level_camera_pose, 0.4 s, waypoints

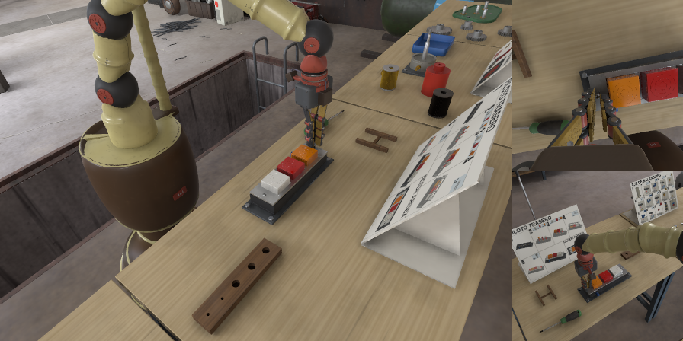R 113 552 766, 1 100 -1, -75 0 -67, 8. Base. Camera 628, -5 65 76, 100 8 0
R528638441501600499425500433008 B500500500

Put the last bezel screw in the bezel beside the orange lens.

R528639441501600499425500434006
